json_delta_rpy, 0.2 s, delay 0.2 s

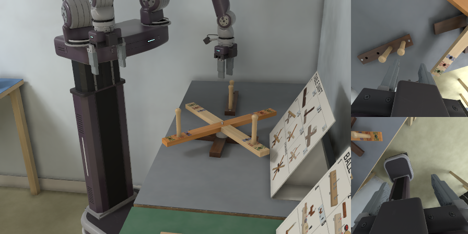R 291 -252 337, 0 0 -100, -10 -99 0, 94. L 361 286 183, 0 -2 -100, 0 -100 2, 44. Base. Camera 1361 -1038 739, -64 65 -41, 72 69 -4

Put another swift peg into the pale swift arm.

{"right": {"position": {"x": -0.1, "y": 0.4, "z": 0.1}}, "left": {"position": {"x": -4.3, "y": 18.5, "z": -8.7}}}
